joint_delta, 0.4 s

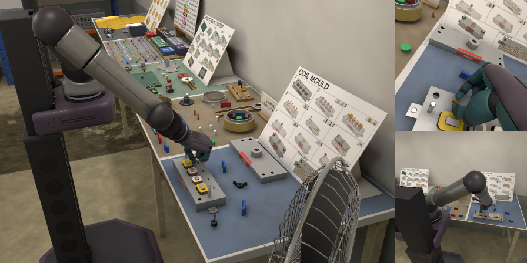R joints 99 57 46 110 7 17 -66, 366 -308 46, 4 23 -97, 99 -14 1, 2, tips 15 34 124, 16 56 124, 7 45 64, -10 42 57, -21 42 52. Torso joints 694. Base. Camera 46 -1335 706, 26 85 -46, 95 -32 -4

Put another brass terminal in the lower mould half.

R493438524529523506536501t500500501i499503501m500499507r500498505l500498505 B500500500
